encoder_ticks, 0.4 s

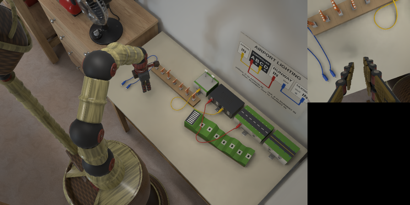R joints -34 9 38 97 -1 36 -129, 456 278 131, 1 -1 -100, -28 -96 1, 24. Torso joints 247. Base. Camera 59 -480 1571, 23 40 -89, 78 -62 -8
1667,2152,2479,3151,2032,2458,577,24,247,0,0,2048

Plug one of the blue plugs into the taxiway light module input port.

1536,2209,2479,3102,2050,2446,411,24,247,0,0,2048
